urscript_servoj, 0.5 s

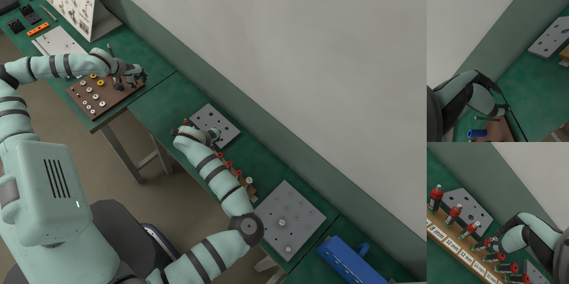R joints 92 34 -70 98 82 -106 117, 553 12 923, 1 1 -100, 100 0 1, 1, tips 13 30 104, 13 48 105, 6 38 53. L joints 51 96 -38 114 92 -67 59, 522 378 951, 0 0 -100, -100 1 0, 17, tips 13 -19 104, 13 -60 106, 5 -37 62. Torso joints 188. Base. Camera 245 -326 1836, 31 33 -89, 72 -69 0
servoj([1.6135, 0.5848, -1.2190, 1.7189, 1.4397, -1.8431, 2.0506]) # right
rq_move(253) # right
set_thumb([0.013, 0.030, 0.104]) # right
set_index([0.013, 0.048, 0.105]) # right
set_middle([0.006, 0.038, 0.053]) # right
servoj([0.8880, 1.6744, -0.6552, 1.9834, 1.6099, -1.1669, 1.0375]) # left
rq_move(201) # left
set_thumb([0.013, -0.019, 0.104]) # left
set_index([0.013, -0.060, 0.106]) # left
set_middle([0.005, -0.037, 0.062]) # left
set_torso([0.188])
set_base([0.000, 0.000, 0.0000])

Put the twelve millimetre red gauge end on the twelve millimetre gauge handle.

servoj([1.6152, 0.5857, -1.2181, 1.7195, 1.4435, -1.8454, 2.0511]) # right
rq_move(255) # right
set_thumb([0.015, 0.051, 0.096]) # right
set_index([0.017, 0.029, 0.095]) # right
servoj([0.8863, 1.6763, -0.6549, 1.9854, 1.6091, -1.1650, 1.0381]) # left
rq_move(200) # left
set_base([0.000, 0.000, 0.0001])
